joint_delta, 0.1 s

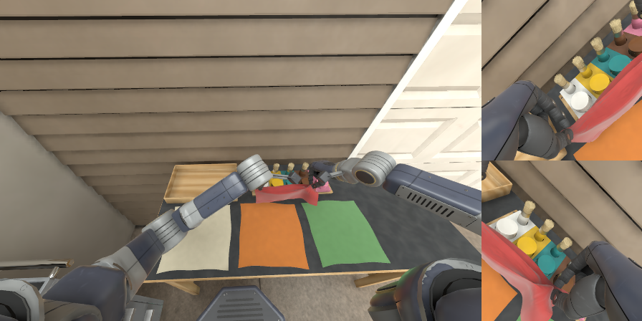R joints 79 91 -102 111 71 -43 29, 466 -293 171, -1 3 -100, 98 21 0, 0, tips 16 38 123, 17 53 125, 7 45 63, -10 43 56, -22 41 51. L joints -7 47 -52 94 10 -97 50, 465 -92 172, 0 -3 -100, -98 21 0, 0, tips 16 -38 123, 18 -51 124, 7 -45 63, -10 -43 56, -22 -41 51. Torso joints 610. Base. Camera 114 -6 673, 70 -3 -72, -4 -100 0

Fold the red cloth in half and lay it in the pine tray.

R474492504518457479558501t500511496i502489495m500499501r500500500l500500500 L536479498533499496477500t500490497i500508497m500500500r500500500l500500500 B500500500
